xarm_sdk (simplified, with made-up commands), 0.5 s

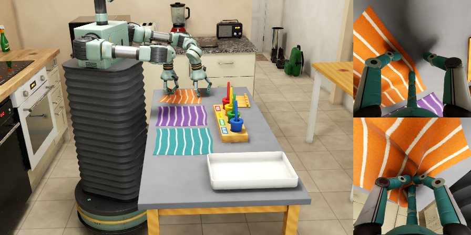R 333 162 13, 0 0 -100, -93 -38 0, 4, tips 0 -12 143, 7 4 142, -8 4 142. L 519 209 19, 16 7 -99, 91 37 17, 54, tips 0 35 146, 30 -18 146, -30 -18 146. Base. Camera 1113 -1667 739, -34 85 -41, 93 36 -3
right.set_servo_cartesian([333.3, 162.4, 12.9, -179.9, 0.1, -67.8])
right.set_gripper_position(22)
right.move_thumb(0.0, -12.0, 143.1)
right.move_index(7.4, 4.3, 141.8)
right.move_middle(-7.8, 4.1, 141.8)
left.set_servo_cartesian([519.1, 209.1, 18.9, 170.1, -0.2, 112.3])
left.set_gripper_position(322)
left.move_thumb(0.0, 35.0, 146.2)
left.move_index(30.0, -17.8, 146.4)
left.move_middle(-30.1, -17.8, 146.5)
base.move(0.0, 0.0, 0.0)

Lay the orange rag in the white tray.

right.set_servo_cartesian([332.9, 161.3, 14.7, -179.9, 0.1, -67.8])
right.set_gripper_position(125)
right.move_thumb(0.0, 11.5, 128.3)
right.move_index(-19.1, -10.8, 118.7)
right.move_middle(19.5, -10.9, 118.6)
left.set_servo_cartesian([518.3, 208.6, 29.4, 170.9, -0.1, 112.2])
left.set_gripper_position(476)
left.move_thumb(0.0, 50.0, 146.2)
left.move_index(43.0, -24.8, 146.4)
left.move_middle(-45.3, -26.4, 145.9)
base.move(-0.1, 0.1, 0.0)
